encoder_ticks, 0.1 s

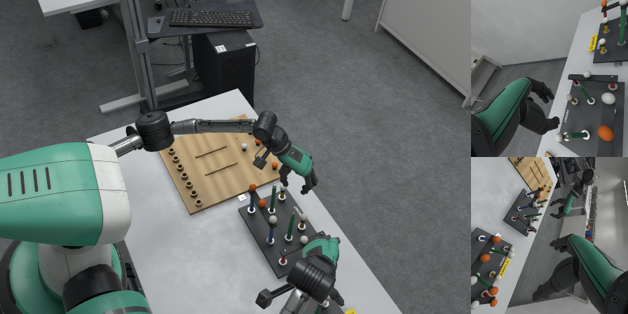R joints -2 114 39 103 121 -64 -57, 540 -309 329, 46 -27 -84, 31 94 -13, 96, tips 15 -12 123, 21 106 124, 4 106 125, -13 107 122, -28 104 102. L joints 96 20 -63 70 74 -72 -1, 665 4 177, 0 -1 -100, -69 73 0, 38, tips 15 -21 124, 24 -73 126, 6 -73 125, -10 -40 66, -21 -39 59. Torso joints 152. Base. Camera 180 -571 1211, 29 56 -78, 89 -45 1
2030,3343,2494,3217,3426,1325,1400,96,15,-12,123,21,106,124,4,106,125,-13,107,122,-28,104,102,3144,2270,1330,2840,2895,1226,2037,38,15,-21,124,24,-73,126,6,-73,125,-10,-40,66,-21,-39,59,152,0,0,2048

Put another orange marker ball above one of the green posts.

2032,3344,2495,3217,3427,1324,1400,96,15,-12,123,21,106,124,4,106,125,-13,107,122,-28,104,102,3135,2331,1329,2832,2925,1240,1986,38,15,-21,124,24,-74,125,6,-74,125,-10,-40,66,-21,-39,59,151,0,0,2048
